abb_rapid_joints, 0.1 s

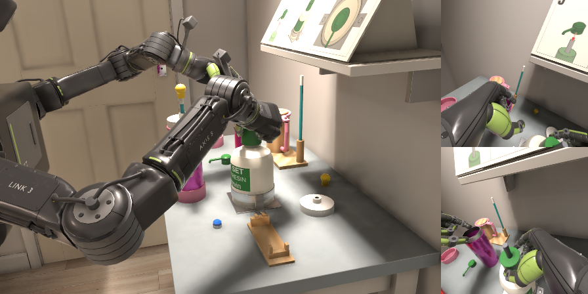R joints 77 36 -55 85 83 -59 53, 604 -69 184, -7 73 -68, 100 9 -1, 26, tips 15 17 124, 15 73 125, 6 44 72, -10 40 64, -21 40 58. L joints 104 30 -82 101 50 -82 132, 602 53 247, 51 -53 -67, -72 -69 -1, 24, tips 15 -20 124, 15 -75 125, 6 -43 74, -10 -40 66, -21 -39 60. Torso joints 235. Base. Camera 382 -857 446, 17 92 -34, 98 -20 -5
T_ROB_R: MoveAbsJ [77.3,36.4,-55.3,84.7,83.4,-58.9,53.3], vmax, fine, tool0;
T_ROB_R: g_MoveTo 26.2;
T_ROB_R: Set_thumb [14.9,17.2,124.2];
T_ROB_R: Set_index [15.1,73.1,125.4];
T_ROB_R: Set_middle [6.3,43.7,72.5];
T_ROB_R: Set_ring [-9.9,40.2,64.4];
T_ROB_R: Set_little [-21.2,39.5,57.9];
T_ROB_L: MoveAbsJ [103.7,29.9,-82.4,100.9,49.9,-82.0,131.7], vmax, fine, tool0;
T_ROB_L: g_MoveTo 24.1;
T_ROB_L: Set_thumb [14.6,-19.7,124.1];
T_ROB_L: Set_index [14.9,-74.5,125.0];
T_ROB_L: Set_middle [6.3,-43.1,73.6];
T_ROB_L: Set_ring [-9.7,-40.3,66.0];
T_ROB_L: Set_little [-21.3,-39.2,59.6];
Set_torso [235.3];
Set_base [0.0,0.0,0.0];

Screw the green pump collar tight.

T_ROB_R: MoveAbsJ [76.2,37.5,-56.5,98.0,58.9,-63.4,85.8], vmax, fine, tool0;
T_ROB_R: g_MoveTo 10.5;
T_ROB_R: Set_thumb [18.8,56.0,111.3];
T_ROB_R: Set_index [20.2,36.5,110.6];
T_ROB_R: Set_middle [6.3,43.7,69.5];
T_ROB_R: Set_ring [-9.9,40.2,61.3];
T_ROB_R: Set_little [-21.0,39.4,56.2];
T_ROB_L: MoveAbsJ [103.7,29.9,-82.4,100.9,49.8,-82.0,131.7], vmax, fine, tool0;
T_ROB_L: g_MoveTo 24.2;
T_ROB_L: Set_thumb [14.7,-19.5,124.1];
T_ROB_L: Set_index [14.8,-74.1,125.0];
T_ROB_L: Set_middle [6.3,-43.1,73.7];
T_ROB_L: Set_little [-20.4,-39.2,58.9];
Set_base [0.1,0.0,0.0];
